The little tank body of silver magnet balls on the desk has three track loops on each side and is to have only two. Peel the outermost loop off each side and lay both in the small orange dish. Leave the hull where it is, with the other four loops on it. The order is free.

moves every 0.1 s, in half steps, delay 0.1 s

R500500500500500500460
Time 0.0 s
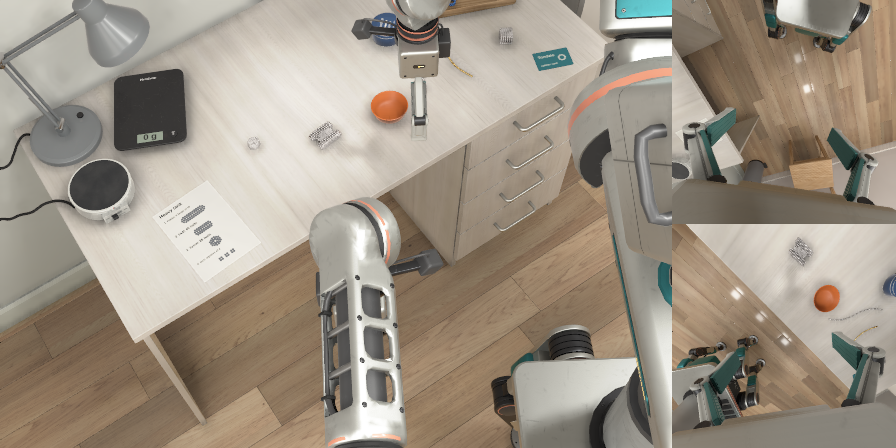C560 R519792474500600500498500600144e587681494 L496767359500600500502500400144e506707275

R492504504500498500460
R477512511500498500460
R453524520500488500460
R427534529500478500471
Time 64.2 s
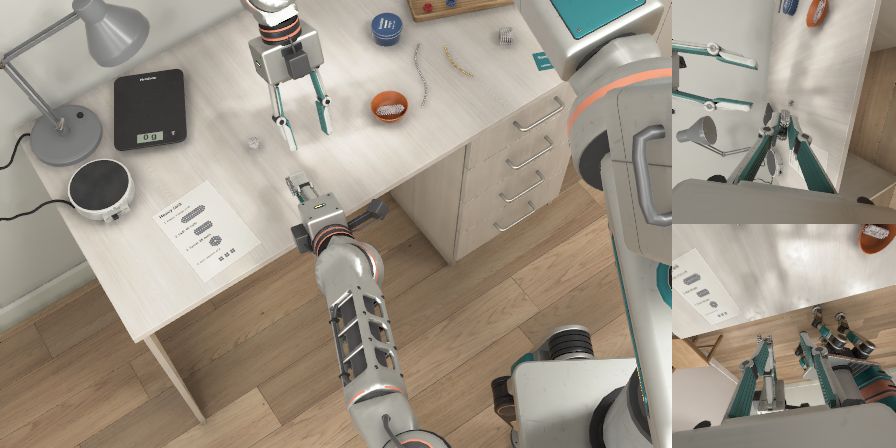C560 R472791458515592464589504546056e546715496 L469805441467543584515590460015e512757307

R470538429496518492500
R488544449
R500542473
R505536484
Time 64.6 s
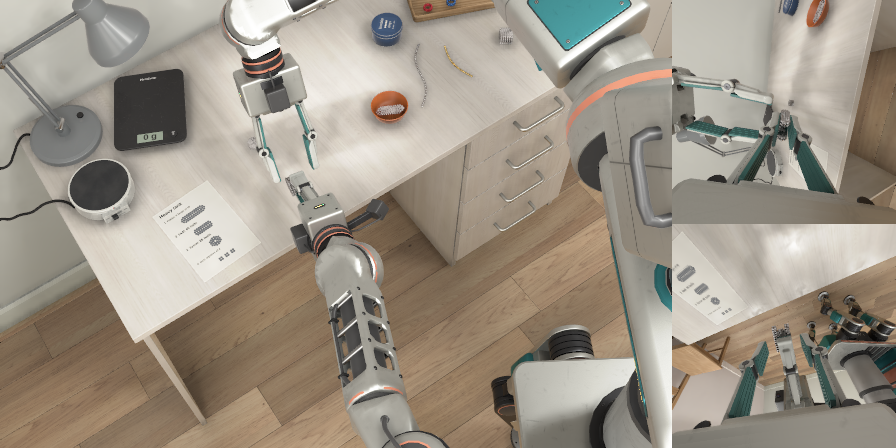C560 R467797447515590460593500537056e536716490 L469805442467543584515590460015e512757307

R505526489
hold
R501506498500500500460
R500502500500500500460
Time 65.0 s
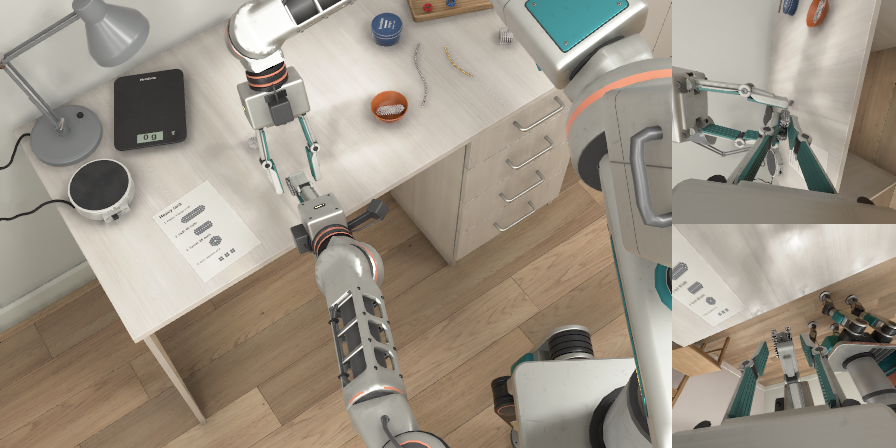C560 R467801445515590460593501536056e536717490 L469805441467543584515590460015e512757307

R500504500500500500460
hold
R500500500500500500460
hold
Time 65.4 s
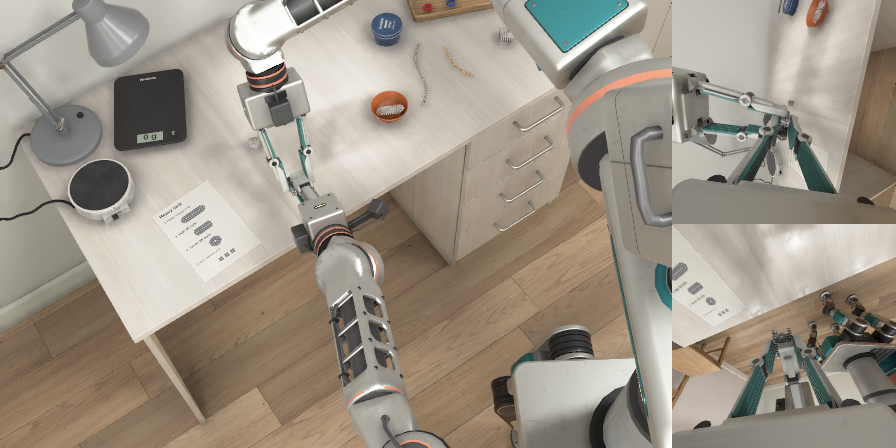C560 R467802445515590460593501536031e536717490 L469805442467543584515590460015e512757307

hold
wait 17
L500500500500500500515
hold
hold
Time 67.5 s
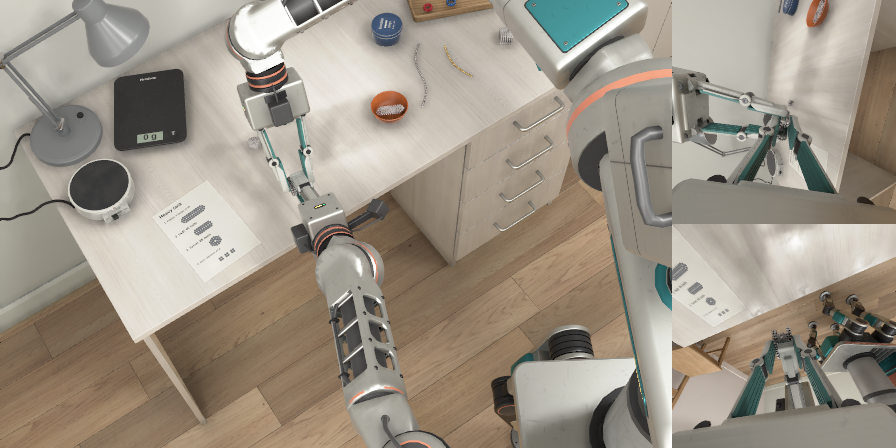C560 R467802445515590460593501536031e536717490 L469805442467543584515590460015e512757307

hold
hold
hold
L502498497
L506492485
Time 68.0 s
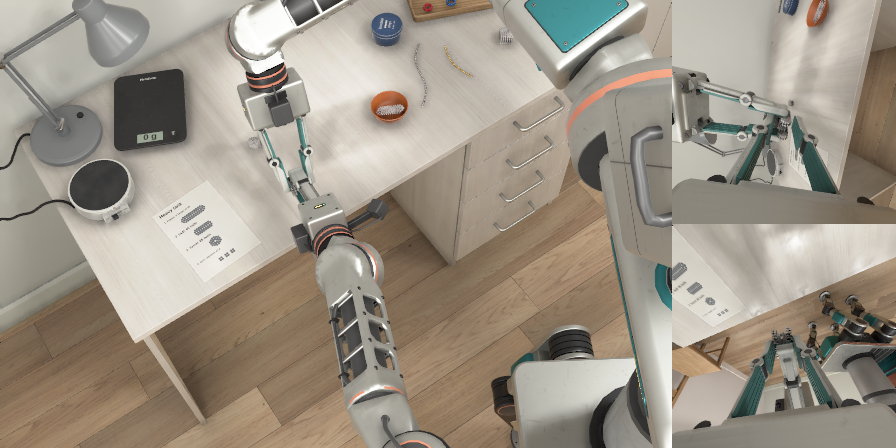C560 R467802445515590460593500537031e536717490 L469805442467543584515590460030e512757307

L512484469
L522470442
L533458420
L539442405
